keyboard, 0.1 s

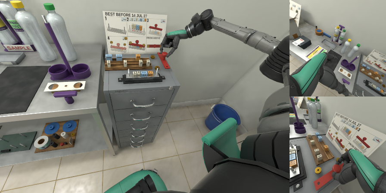R 139 295 564, -30 92 -27, -75 -5 66, 14, tips 15 25 124, 16 64 126, 7 44 65, -9 41 58, -21 41 52. L -354 31 177, 57 68 46, 78 -27 -57, 96, tips 15 12 123, 21 -106 124, 4 -106 125, -13 -107 122, -28 -104 102. Base. Head -31 40. Camera 1222, 8 76 64, 99 -10 0

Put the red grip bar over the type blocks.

R> x14 middle 0 1 -1 ring -1 1 -1 little 0 1 -1
